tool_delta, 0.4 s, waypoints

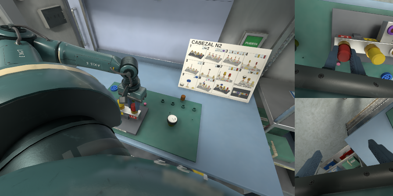R 386 228 -14, 0 100 0, -68 0 73, 110. L -62 443 375, 0 100 1, -89 0 46, 27. Base. Head 47 46. Camera 558, 0 72 70, 100 0 0

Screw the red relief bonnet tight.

R500500500 L500500500499501563515 B500500500
